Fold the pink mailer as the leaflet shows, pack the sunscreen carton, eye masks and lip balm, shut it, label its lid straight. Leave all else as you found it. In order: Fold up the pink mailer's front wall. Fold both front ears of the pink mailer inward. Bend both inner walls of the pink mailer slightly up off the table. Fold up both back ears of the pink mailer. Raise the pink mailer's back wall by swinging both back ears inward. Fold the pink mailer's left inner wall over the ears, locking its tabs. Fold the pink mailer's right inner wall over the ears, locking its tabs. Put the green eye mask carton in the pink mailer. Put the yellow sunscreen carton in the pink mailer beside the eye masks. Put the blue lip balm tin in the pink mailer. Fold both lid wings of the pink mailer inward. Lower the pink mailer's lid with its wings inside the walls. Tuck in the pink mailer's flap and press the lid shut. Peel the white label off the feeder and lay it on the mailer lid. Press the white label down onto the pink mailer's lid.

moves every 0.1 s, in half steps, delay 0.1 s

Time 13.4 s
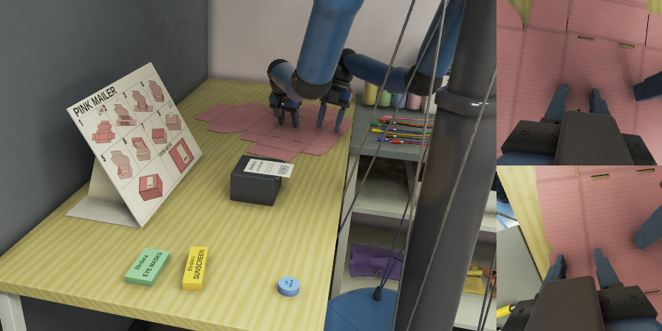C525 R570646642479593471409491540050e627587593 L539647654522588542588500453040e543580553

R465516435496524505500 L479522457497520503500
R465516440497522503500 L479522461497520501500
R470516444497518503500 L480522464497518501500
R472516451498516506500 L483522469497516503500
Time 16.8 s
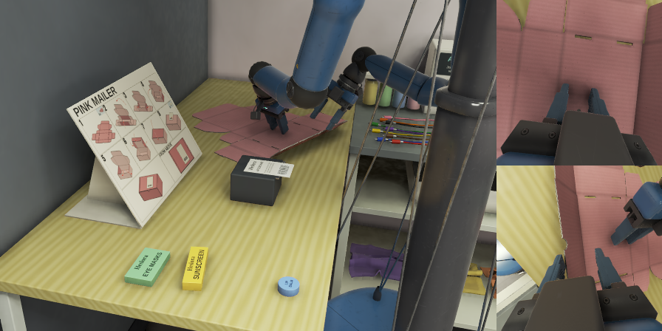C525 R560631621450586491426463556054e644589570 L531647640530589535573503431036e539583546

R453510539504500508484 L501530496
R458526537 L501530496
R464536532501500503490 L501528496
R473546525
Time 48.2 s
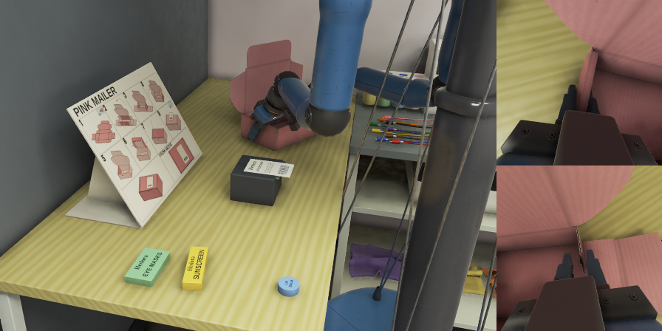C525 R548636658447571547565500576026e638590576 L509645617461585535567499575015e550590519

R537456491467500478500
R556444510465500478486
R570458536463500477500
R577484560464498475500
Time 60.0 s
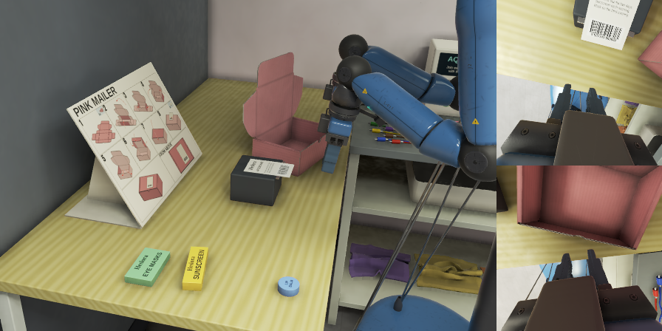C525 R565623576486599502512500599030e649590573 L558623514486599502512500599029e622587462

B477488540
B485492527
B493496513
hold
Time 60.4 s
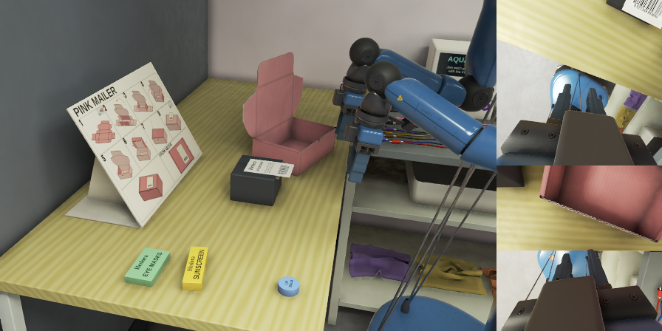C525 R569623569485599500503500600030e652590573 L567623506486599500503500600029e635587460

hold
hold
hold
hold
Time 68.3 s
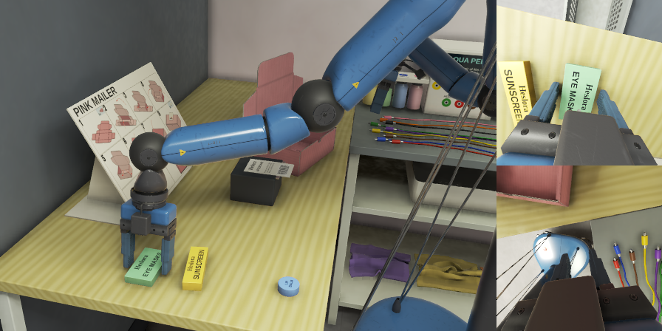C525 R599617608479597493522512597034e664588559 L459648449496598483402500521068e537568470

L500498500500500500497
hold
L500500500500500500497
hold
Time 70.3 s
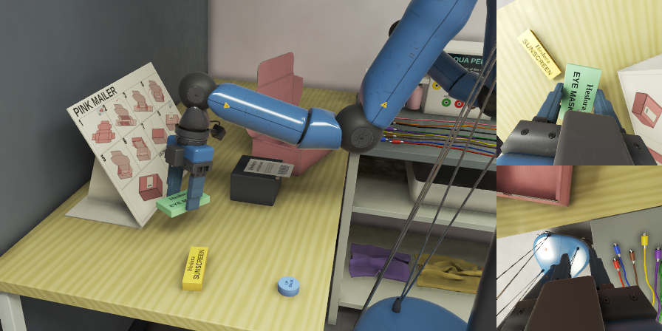C525 R599617608479597493522512597034e664588559 L475625477486598488432499574054e561583481

L558500603501536498500
L558500603500536500500
L558498603500538500500
L558498603502538499500
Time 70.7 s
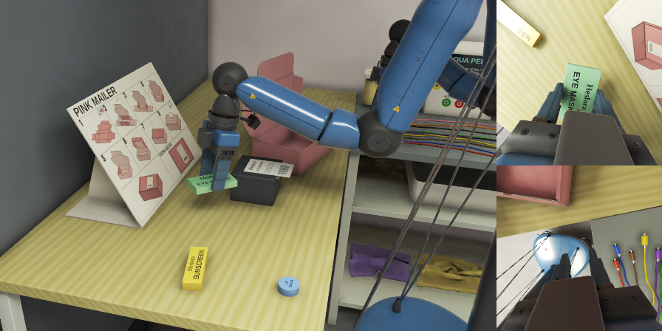C525 R599617608479597493522512597034e664588559 L488625500484598492455500590054e572587485

L558500603502536499500
L558500603501536498500
L558498603499536498500
L558498603500536500500
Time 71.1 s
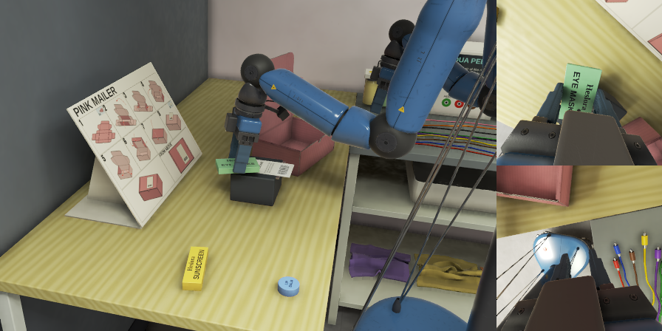C525 R599617608479597493522512597034e664588559 L501624523483598497483500598054e579588488

L558500605502536499500
L558500603502538499500
L558498603502538499500
L558498603502536499500
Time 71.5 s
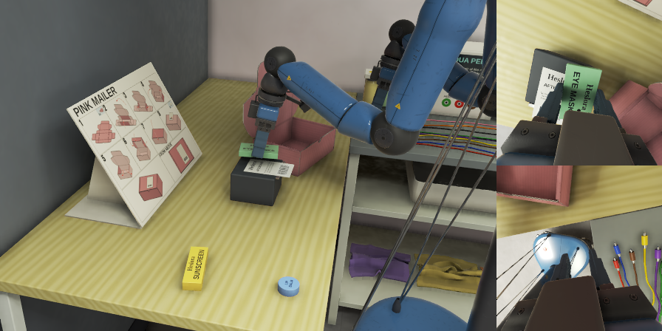C525 R599617608479597493522512597034e664588559 L514624545482598502511500599054e581588492

L558498603500536500500
L558498603500536500500
L558498603501536498500
L556498603501530498500
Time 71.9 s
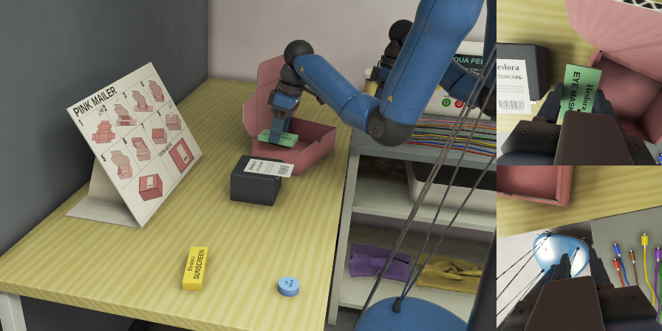C525 R599617608479597493522512597034e664588559 L528624571483598507541501591054e580585503

L556498603502522499500
L558498603502514499500
L556496597
L546496579500500500500
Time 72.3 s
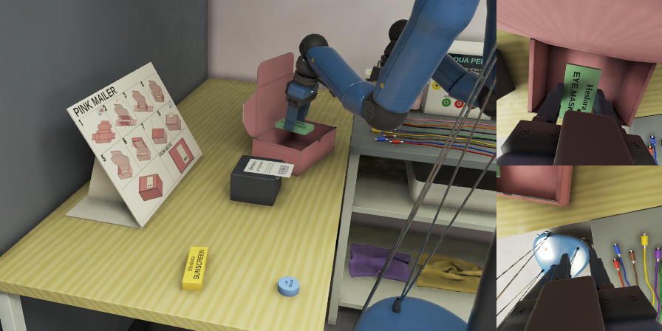C525 R599617608479597493522512597034e664588559 L539624591485598509554500584054e580582514

L532498558
L516498529
L504498507
hold
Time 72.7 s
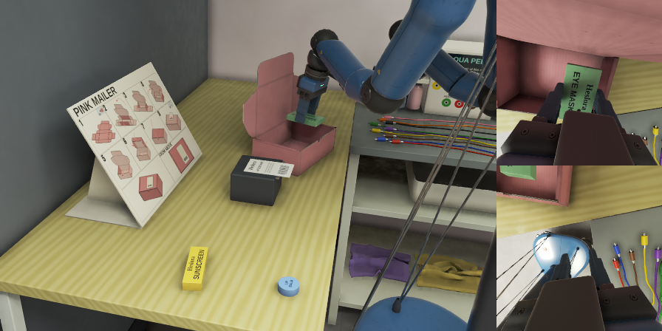C525 R599617608479597493522512597034e664588559 L547624604485598509554501584054e581577524

L499500498
hold
hold
L500514500
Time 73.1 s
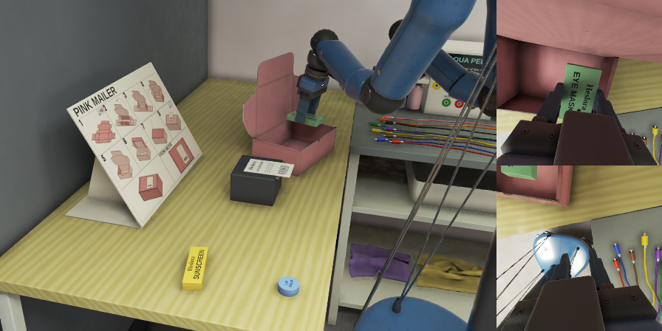C525 R599617608479597493522512597034e664588559 L547624604485598509554500584054e581577523

L500530500
L500548500
L500560500
L500564500
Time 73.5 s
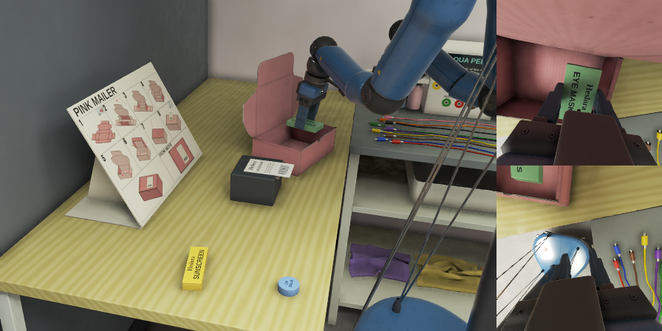C525 R599617608479597493522512597034e664588559 L547630604485598509554500584054e581577523

L500562500
L500550500
L500536500
L500520500
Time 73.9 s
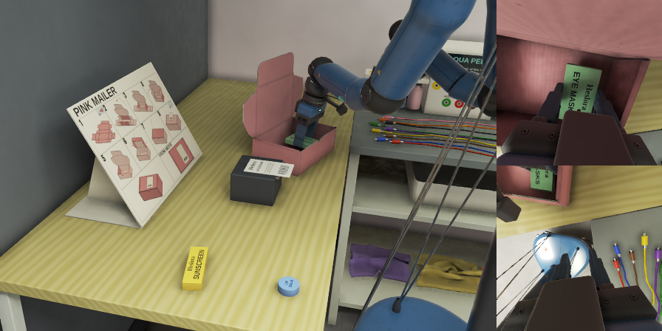C525 R599617608479597493522512597034e664588559 L547644604485598509554500584054e581577523

L500510500500500500507
hold
hold
hold
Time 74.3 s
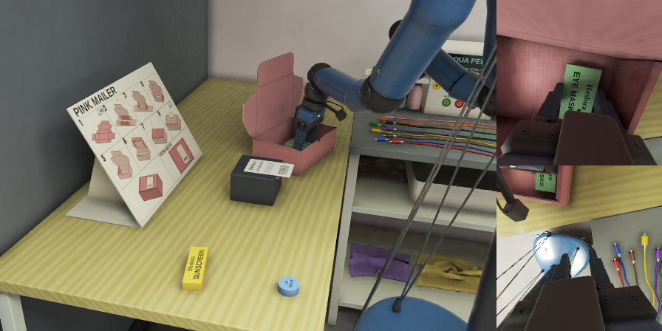C525 R599617608479597493522512597034e664588559 L547647604485598509554500584061e581577524

hold
hold
L499474498
L499444498
L500416500
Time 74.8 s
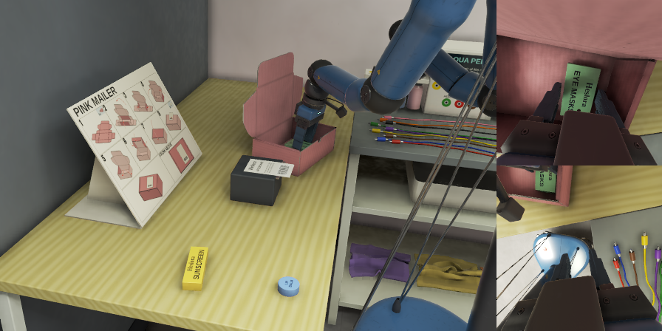C525 R599617608479597493522512597034e664588559 L547643604485598509554500584061e581577523

L500398494
L496406468
L490430437
L484466409
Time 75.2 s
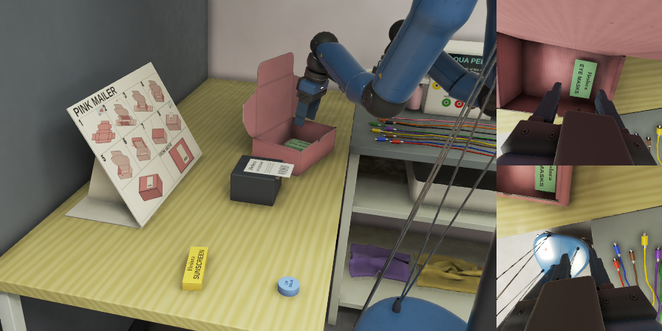C525 R599617608479597493522512597034e664588559 L546623599485598510554500584061e581578521

L481498389
L482512383
L480512383
L480512385498504501500
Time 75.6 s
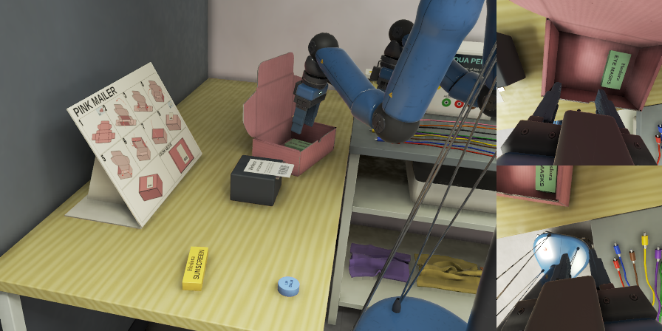C525 R599617608479597493522512597034e664588559 L542622575485598510554500584061e584586503

L482512385496510499500
L482512385491518498500
L480512383489526499500
L480512383489530499500
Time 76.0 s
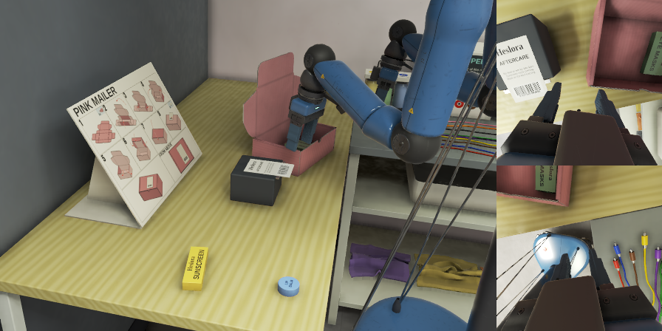C525 R599617608479597493522512597034e664588559 L538624550487599508563502578061e590589486

L480512383489530499500
L478512386489528499500
L473512387489528499500
L460510393487530499500
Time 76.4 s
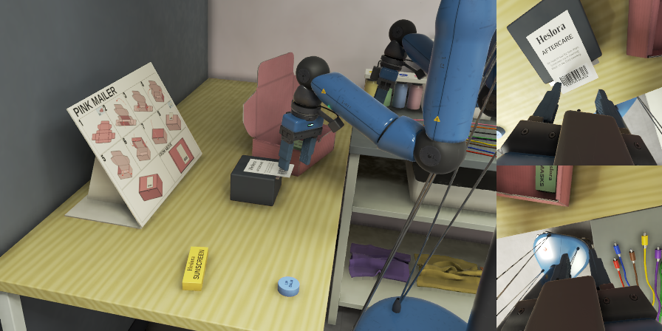C525 R599617608479597493522512597034e664588559 L532627521490599503580506559061e601590475

L446512398487530499500
L435512401493530496500
L429512403497530495500
L430512405497530497500
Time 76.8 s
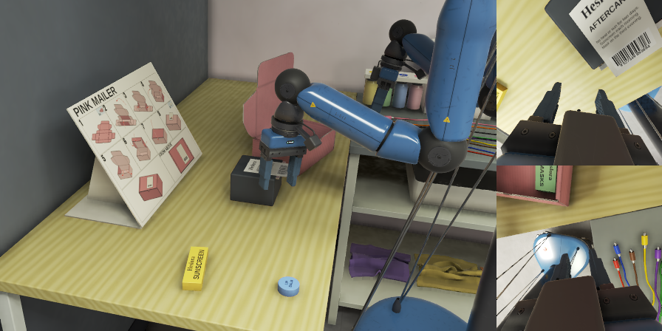C525 R599617608479597493522512597034e664588559 L521629502493600500591506542061e600590477

L430512405497530497500
L429510403497532497500
L429510403497532497500
L430512405499530496500
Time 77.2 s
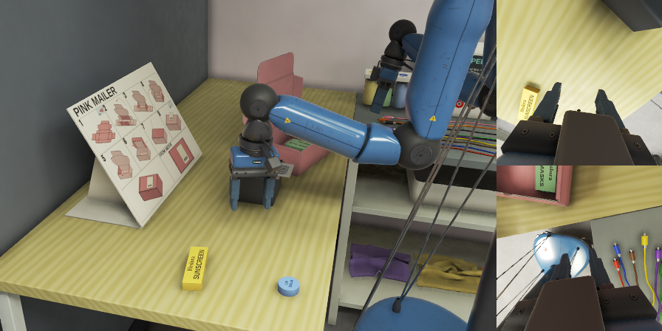C525 R599617608479597493522512597034e664588559 L506631481496600501598503519061e588590479

L428512405499528496500
L428510405497522497500
L433508408498516499500
L445508423
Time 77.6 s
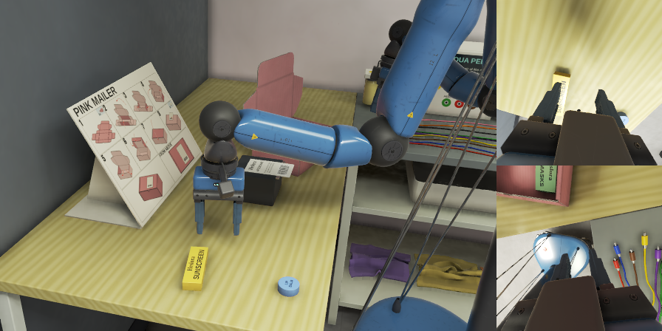C525 R599617608479597493522512597034e664588559 L491634460500600501600500500061e571586475

L459506445498502501500
L478502473
L494498491
hold
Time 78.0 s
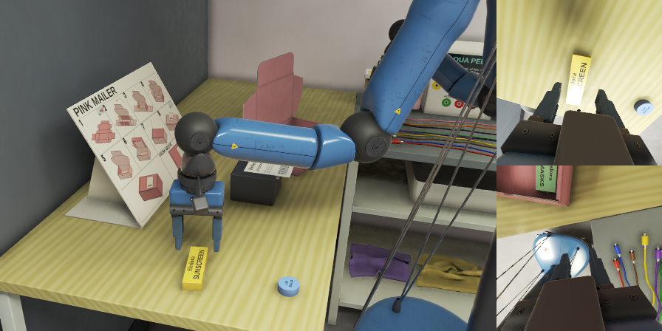C525 R599617608479597493522512597034e664588559 L484635450500600500600500498061e561582470

hold
L498514499
L497530495500500500497
L496544493
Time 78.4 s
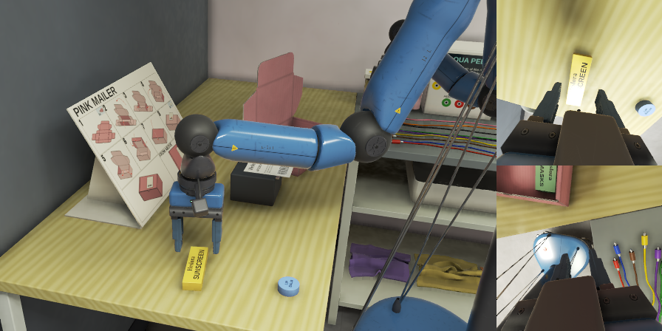C525 R599617608479597493522512597034e664588559 L483637450500600500600500498061e561582470

L497552495
L499546498
L500532500
L501518502
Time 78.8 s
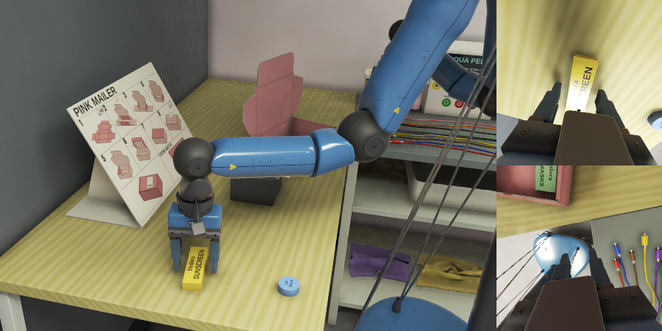C525 R599617608479597493522512597034e664588559 L483647449500600500600500498058e560582469

L500504500500500500497
hold
L500498500500500500497
hold
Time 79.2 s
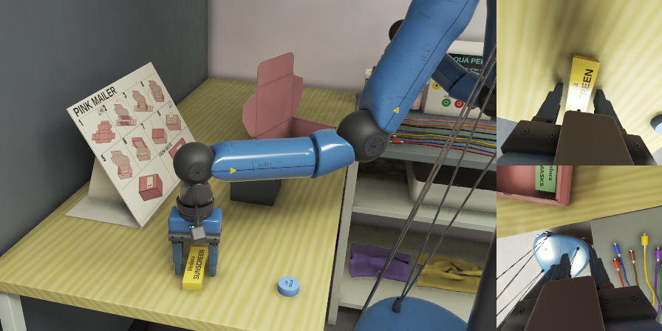C525 R599617608479597493522512597034e664588559 L483648449500600500600500498052e559582469

L500500500500500500497
hold
L502500499500500500497
hold
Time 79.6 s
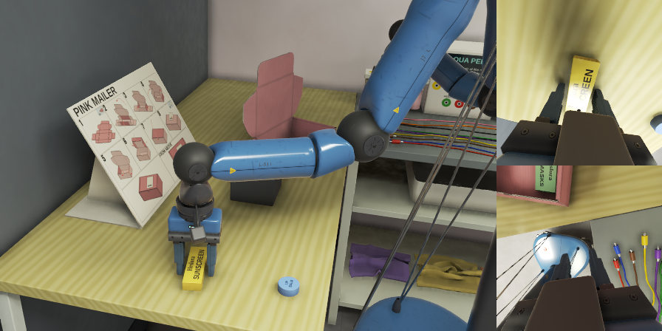C525 R599617608479597493522512597034e664588559 L483649449500600500600500498046e560582469

L500500500500500500497
hold
L500498500500500500497
hold
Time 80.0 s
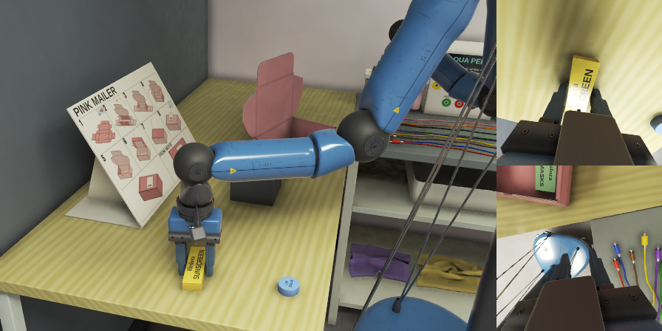C525 R599617608479597493522512597034e664588559 L483649449500600500600500498040e559582469

L500500500500500500497
hold
L500500500500500500497
hold
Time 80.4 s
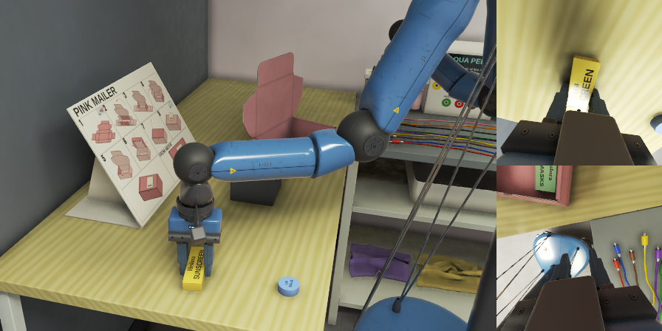C525 R599617608479597493522512597034e664588559 L483649449500600500600500498035e559582469

hold
L500474500500486500500
L501444502500470500500
L504416509500466500500
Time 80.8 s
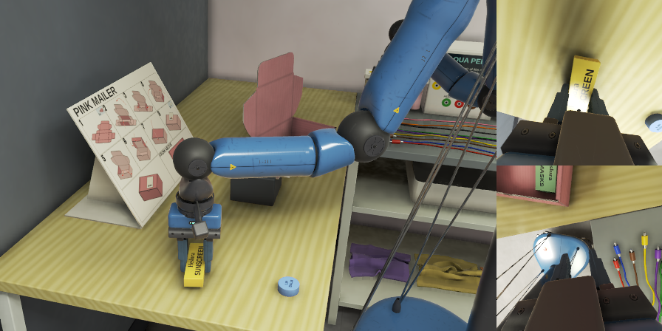C525 R599617608479597493522512597034e664588559 L483645449500600500600500506035e560582469

L510402522500466500500
L522422552500466500500
L535452586500466500500
L541478603502466499500
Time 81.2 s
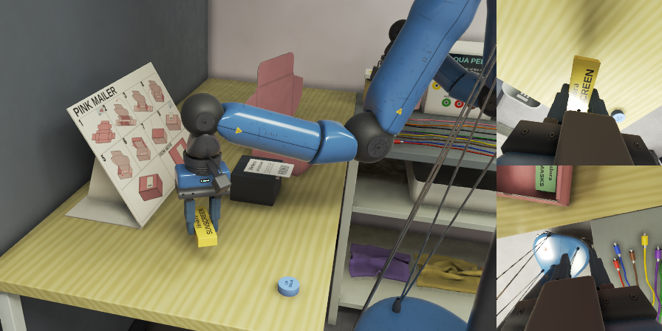C525 R599617608479597493522512597034e664588559 L487626460499600500594501535035e565584474

L543494609502466499500
L543500611501466498500
L543500611501466498500
L543500611502466499500
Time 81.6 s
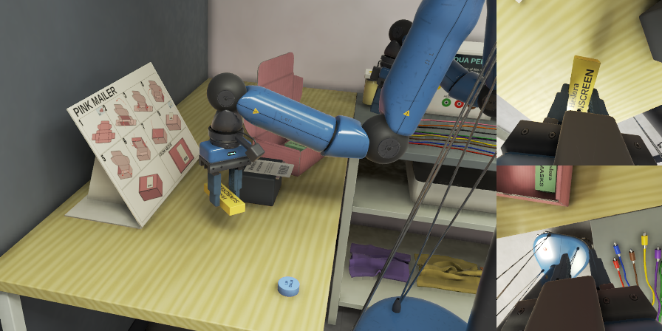C525 R599617608479597493522512597034e664588559 L496625481500600500583500556035e572587479

L543500611502466499500
L543500611502466499500
L543498611500466500500
L543500611502470499500
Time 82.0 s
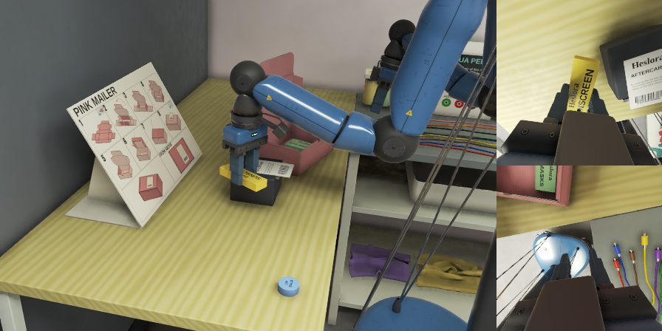C525 R599617608479597493522512597034e664588559 L505625506499600500566501575035e579588483

L543500611502476499500
L543500611502486499500
L541498611
L543500611
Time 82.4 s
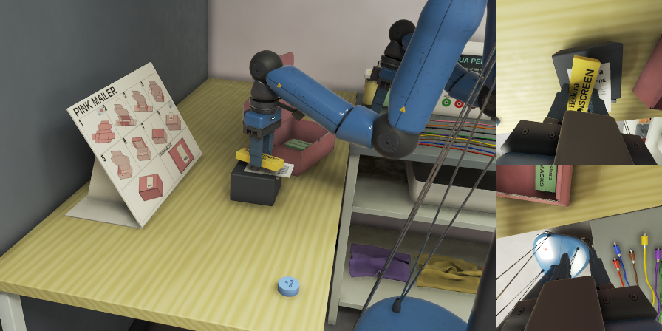C525 R599617608479597493522512597034e664588559 L515625530499600500554501584035e580588488

L544500613
L544498613
L544498613
L543500611
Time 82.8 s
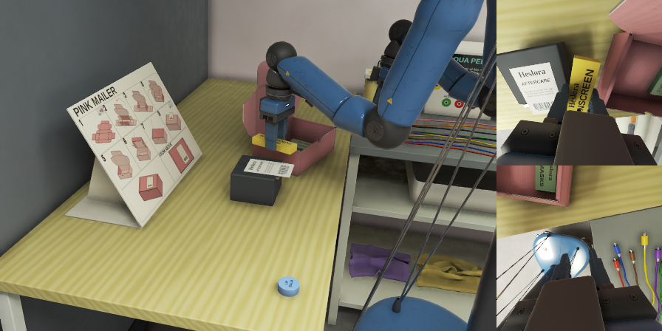C525 R599617608479597493522512597034e664588559 L524624554499600500554501584035e578586497

L543500611
L541498611
L540498607
L535498588
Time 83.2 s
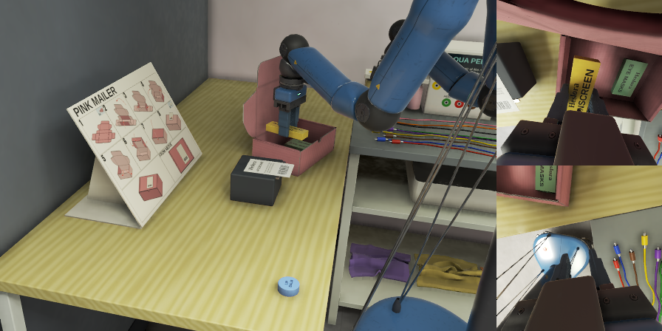C525 R599617608479597493522512597034e664588559 L534624578499600500554501584035e575582510

L525498564
L513498534
hold
hold
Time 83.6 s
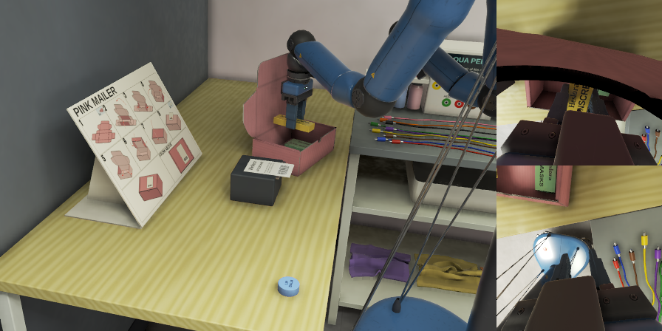C525 R599617608479597493522512597034e664588559 L538624590499600500554500584035e575578520

hold
hold
hold
L497514503
L495532503499500498500
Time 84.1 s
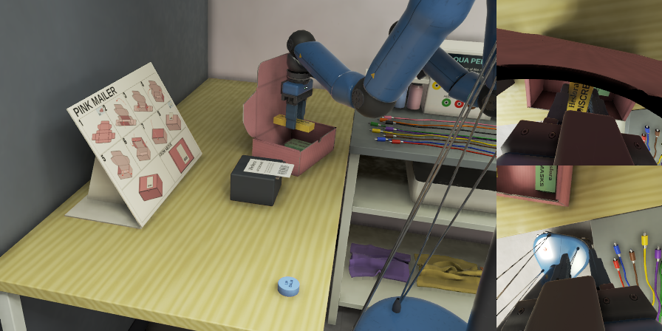C525 R599617608479597493522512597034e664588559 L538624590499600500554500584035e575578519

L496548501
L500560500
L502566499
L500564500
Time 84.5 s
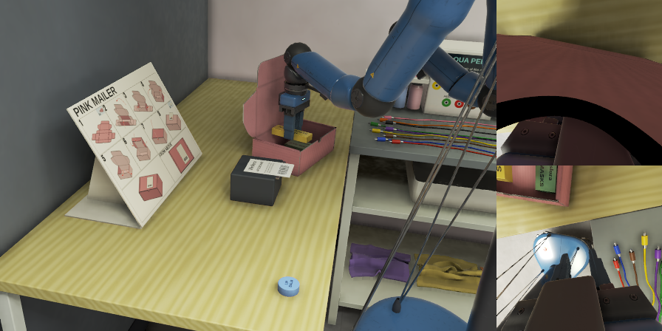C525 R599617608479597493522512597034e664588559 L538636590500600500554500584035e574578519

L500550500
L500536500
L500520500
L500510500500500500507
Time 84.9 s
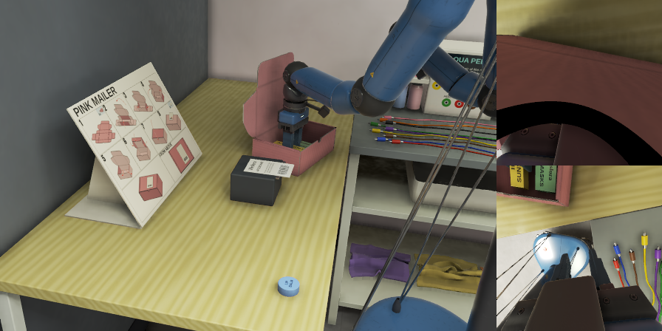C525 R599617608479597493522512597034e664588559 L538646590500600500554500584035e574577520

hold
hold
hold
hold
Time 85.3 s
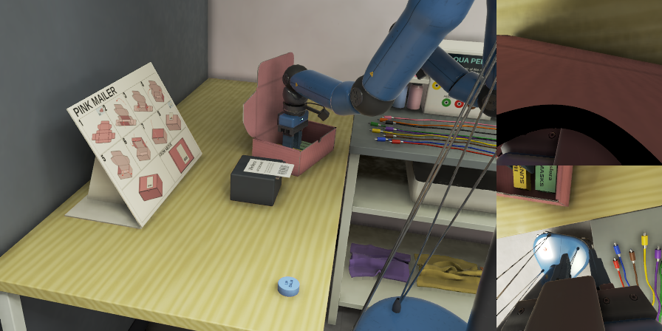C525 R599617608479597493522512597034e664588559 L538648590500600500554500584036e574577520

hold
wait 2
L500474500
L500444500
L500416500501506502500
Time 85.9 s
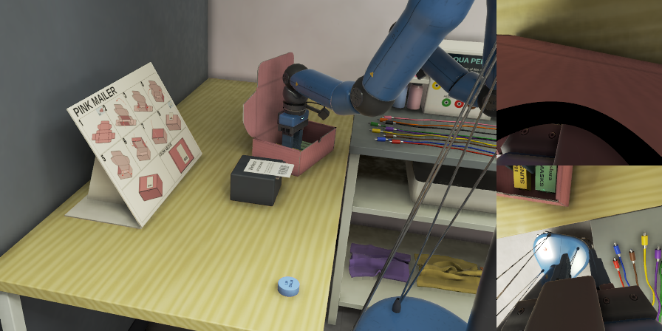C525 R599617608479597493522512597034e664588559 L538645590500600500554500584042e574577520

L498398492500512506500
L488408464500516506500
L474432432500516506500
L464466410502516506500
